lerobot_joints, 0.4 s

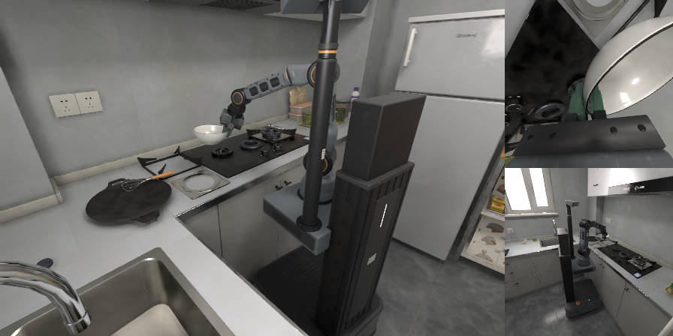R joints -29 -3 116 1 39 52, 437 216 175, 40 24 -88, 32 87 38, 8. Torso joints 369. Base. Camera -522 709 512, 75 -50 -44, -56 -83 -1
{"j1.pos": -29.4, "j2.pos": -2.7, "j3.pos": 115.6, "j4.pos": 1.3, "j5.pos": 39.1, "j6.pos": 52.1, "grip.pos": 9, "t1.pos": 368.6, "forward.pos": 0.0, "left.pos": 0.0, "turn_left.pos": 0.0}

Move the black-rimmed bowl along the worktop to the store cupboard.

{"j1.pos": -14.1, "j2.pos": -6.9, "j3.pos": 119.6, "j4.pos": 2.1, "j5.pos": 39.1, "j6.pos": 50.4, "grip.pos": 0, "t1.pos": 368.7, "forward.pos": 0.1, "left.pos": 0.0, "turn_left.pos": 0.0}
